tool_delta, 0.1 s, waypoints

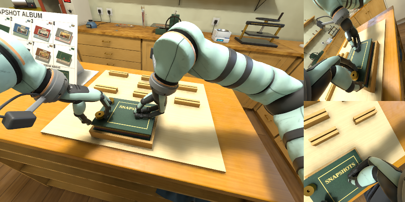R -26 257 236, -78 62 -1, 62 78 1, 0, tips 14 34 104, 20 41 105, 5 37 103. L -136 254 211, 0 100 1, -75 0 -66, 33, tips 13 -18 105, 20 -61 105, 5 -66 106. Base. Head -10 23. Camera 335, 4 66 75, 100 -6 0

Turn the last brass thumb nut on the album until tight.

R500501501501500500500t500504499i499498499m501503501 L513496500500501500496t500500500i500502500m501505499 B500500500 E504500
